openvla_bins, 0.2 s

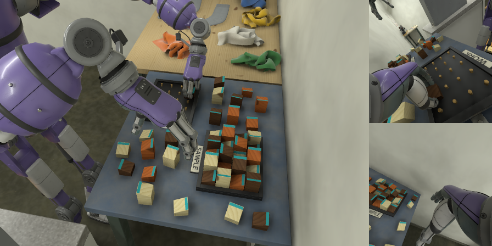R -41 28 567, 1 70 71, 94 23 -24, 96, tips 15 -12 123, 21 106 124, 4 106 125, -13 107 122. L 20 -121 1094, -1 70 71, 20 -69 69, 34, tips 15 -22 124, 24 -70 125, 7 -71 125, -10 -43 56. Base. Camera 730, -1 -70 -71

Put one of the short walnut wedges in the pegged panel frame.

128 128 128 128 128 128 255 128 128 128 128 128 128 128 128 128 128 128 128 128 127 127 128 128 128 94 128 134 129 128 124 129 128 124 129 128 128 128 128 128 128
